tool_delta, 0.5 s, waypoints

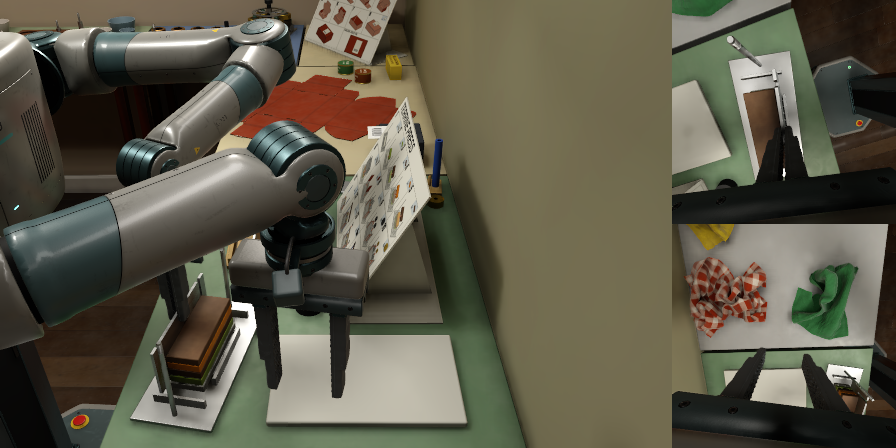R -39 511 479, 0 100 0, -98 0 19, 60. L -260 655 761, 0 100 0, -98 0 19, 4. Base. Camera 758, -1 54 84, 100 1 0

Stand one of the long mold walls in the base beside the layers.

R500500500 L500500505500500500496 B500500500
